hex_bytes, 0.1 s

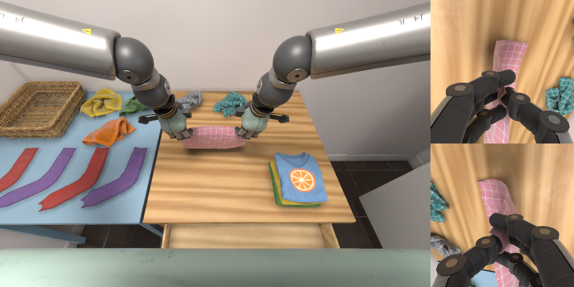R 99 464 387, -13 95 29, -4 29 -96, 0, tips 0 -4 145, 23 -4 145, 0 11 149, -23 -4 145. L -107 465 383, 13 95 29, -5 -29 96, 0, tips 0 6 146, 23 4 145, 0 -10 148, -23 0 145. Base. Head 0 54. Camera 1446, 0 82 58, 100 0 0

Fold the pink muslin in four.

80787B8207F5800802FFF80080080080080080080080080080080080080F78C8238108017FCFFF800800800800800800800800800800800800800800800800800
